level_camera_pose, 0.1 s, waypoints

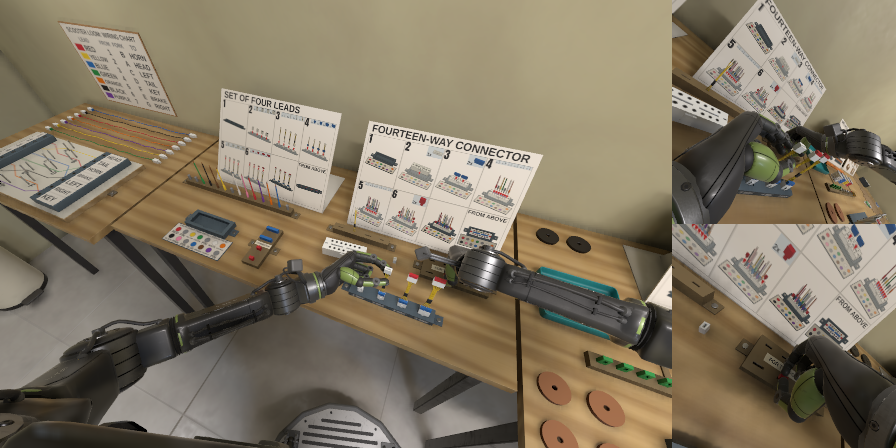R 285 609 353, 1 100 -1, 38 0 92, 0, tips 18 36 106, 19 53 107, 6 44 66, -10 40 59, -21 40 53. L 105 520 304, 96 4 -28, -28 -3 -96, 12, tips 15 -33 125, 24 -60 126, 6 -60 126, -10 -40 66, -21 -39 59. Base. Head 6 49. Camera 1427, 0 75 66, 100 0 0
R571652338501600499538500592000t500500500i500500500m500500500r500500500l500500500 L526630326596504472472497404012t500500500i500500500m500500500r500500500l500500500 B500500500 E500500

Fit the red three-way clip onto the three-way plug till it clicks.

R562637336500600500538500593000t500501499i500497499m500501499r499501499l500501500 L526630326596504472472499404013m500499500r500500499 B500499500
